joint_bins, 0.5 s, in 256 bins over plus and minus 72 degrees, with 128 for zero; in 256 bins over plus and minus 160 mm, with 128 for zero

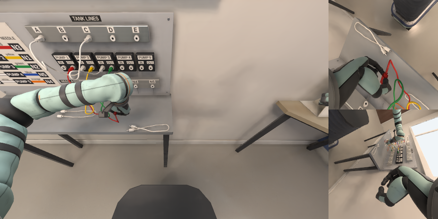R joints -5 75 55 113 151 -115 -24, 339 -444 1152, 45 -12 -88, 26 97 0, 0, tips 15 30 91, 16 48 92, 5 36 63. L joints 74 55 -59 121 117 -138 40, 440 220 991, 19 80 -57, -25 60 76, 4, tips 14 -27 91, 16 -49 92, 5 -38 53. Torso joints 249. Base. Head 0 43. Camera 136 -2 1371, 65 0 -76, 0 -100 0

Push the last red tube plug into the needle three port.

128 128 128 128 128 128 128 1 128 128 128 128 128 128 128 128 128 111 108 148 91 90 132 59 0 129 125 126 129 131 126 128 128 128 128 128 128 128 128 128
